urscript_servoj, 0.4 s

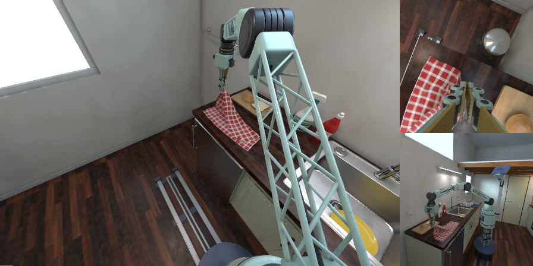R joints -22 61 47 0 71 -46, 1006 393 332, 0 0 -100, 93 -38 0, 2. Torso joints 220. Base. Head 19 48. Camera 54 235 907, 63 21 -75, 32 -95 0
servoj([-0.3827, 1.0721, 0.8285, 0.0004, 1.2401, -0.7995])
rq_move(252)
set_torso([0.220])
set_base([0.000, 0.000, 0.0000])
set_head([0.3293, 0.8444])

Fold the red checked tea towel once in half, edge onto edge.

servoj([-0.3407, 1.1183, 0.7323, 0.0002, 1.2890, -0.8170])
rq_move(255)
